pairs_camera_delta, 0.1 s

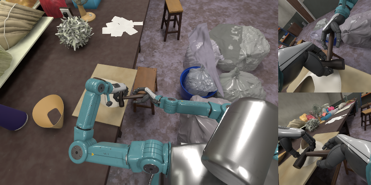R -25 28 820, -89 29 36, -6 -84 54, 44, tips 15 17 124, 21 76 125, 4 76 125. L -99 25 810, 4 54 84, -73 59 -34, 36, tips 16 -15 124, 19 -64 125, 5 -67 126. Camera 785, -6 -49 -87

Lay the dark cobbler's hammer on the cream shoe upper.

R: position x=+1 y=-1 z=-1 grip=+1 thumb thumb_x=+0 thumb_y=+1 thumb_z=+0 index index_x=+0 index_y=+0 index_z=+0 middle middle_x=+0 middle_y=-1 middle_z=-1 | L: position x=+0 y=-1 z=-1 rotation rx=+0.0 ry=+0.1 rz=+0.0 grip=-15 thumb thumb_x=+0 thumb_y=-31 thumb_z=-8 index index_x=+0 index_y=+16 index_z=-6 middle middle_x=-1 middle_y=+14 middle_z=-5
